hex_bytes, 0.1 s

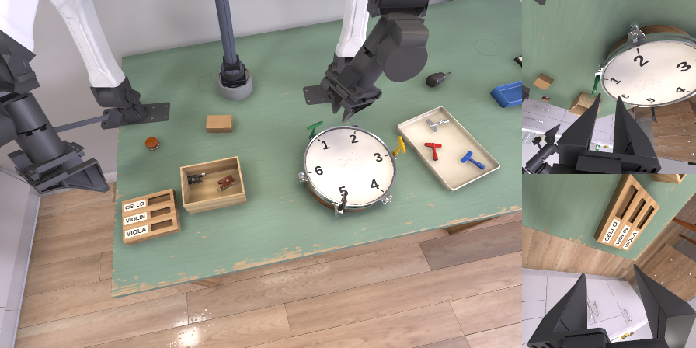R -368 493 229, 8 87 -48, 80 -34 -49, 75. L 159 477 375, -40 88 -25, 59 4 -81, 26. Camera 612, -4 90 44, 100 4 0

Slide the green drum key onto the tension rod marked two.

80080080080080080000080C7B17F98297FF8B1A63
